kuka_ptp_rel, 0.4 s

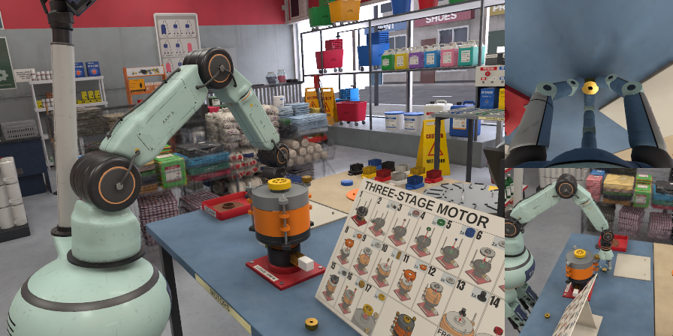R joints -11 40 99 -2 33 -1, 489 103 820, 0 0 -100, 97 25 0, 19, tips 0 -16 146, 17 10 146, -15 9 146. Torso joints 273. Base. Camera -186 -898 1327, 50 83 -24, 85 -53 -8

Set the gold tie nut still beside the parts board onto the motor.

PTP_REL {A1 -0.13, A2 -7.45, A3 1.04, A4 0.29, A5 6.37, A6 -15.20}
GRIP(4.8)
